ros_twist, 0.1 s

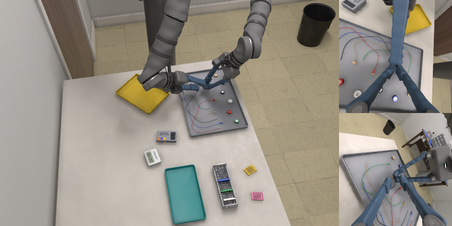R 508 -139 58, 11 81 -57, 50 45 74, 24. L 514 -103 41, -34 -46 -82, -92 33 20, 2. Camera 1207 -717 1061, -52 32 -80, 56 83 -3

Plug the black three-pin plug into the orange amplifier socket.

right_twist: {linear: {x: 0.023, y: -0.113, z: 0.054}, angular: {x: -0.26, y: -0.18, z: 0.26}}
right_gripper: {position: 0.064}
left_twist: {linear: {x: 0.010, y: -0.002, z: 0.030}, angular: {x: 0.03, y: 0.08, z: 0.09}}
left_gripper: {position: 0.000}
